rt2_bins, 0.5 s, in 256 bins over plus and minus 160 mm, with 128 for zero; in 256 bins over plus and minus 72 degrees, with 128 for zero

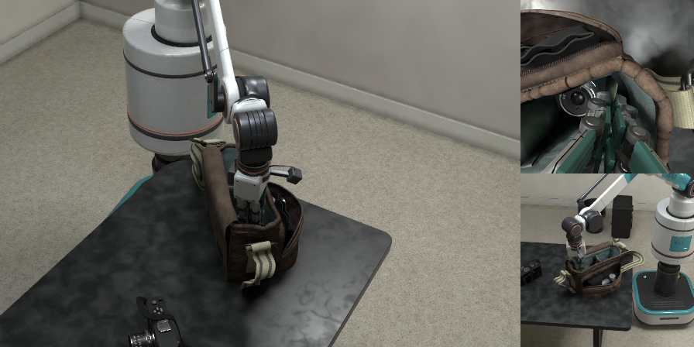R 482 -614 140, -3 10 -99, 6 -99 -11, 2. Camera 889 -1733 1204, -26 74 -62, 93 37 5

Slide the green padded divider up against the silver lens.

0 122 138 128 122 124 128 255
